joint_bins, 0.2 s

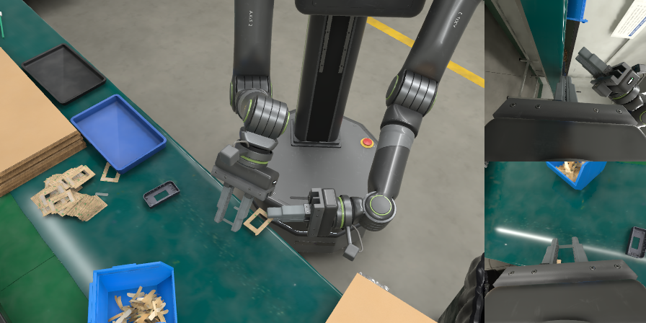R joints 26 2 104 -17 -97 28, 606 -267 50, 54 -29 -79, -48 -88 0, 27. L joints 34 -16 45 84 -67 -12, 562 -182 7, 8 -100 0, 0 0 100, 0. Torso joints 606. Camera 1075 -225 814, -62 -2 -78, -5 100 1

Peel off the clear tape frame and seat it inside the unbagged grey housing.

124 147 135 136 118 146 56 128 128 128 128 128 128 11 128
